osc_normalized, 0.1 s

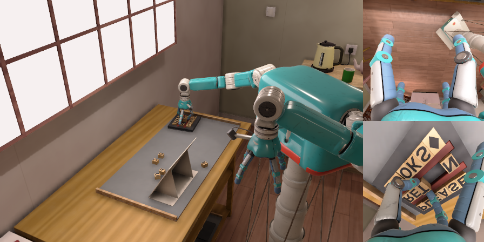R 230 -744 44, 0 0 -100, 74 -67 0, 22, tips 0 -19 123, 99 0 106, 0 17 123, -98 0 106. L 464 319 461, 0 0 -100, 0 -100 0, 126, tips 0 73 123, 73 0 123, 0 -73 123, -73 0 123. Base. Camera 941 907 1043, -33 -80 -49, -92 39 -2

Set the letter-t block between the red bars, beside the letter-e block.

[0.000, 0.000, 0.000, 0.000, 0.000, 0.000, 0.39, 0.000, -0.019, 0.000, 0.000, 0.000, 0.000, 0.000, -0.006, 0.000, 0.000, 0.000, 0.000, 0.000, 0.000, 0.000, 0.000, 0.000, 0.000, -1.00, 0.000, 0.000, 0.000, 0.000, 0.000, 0.000, 0.000, 0.000, 0.000, 0.000, 0.000, 0.000, 0.000, 0.000, 0.000]
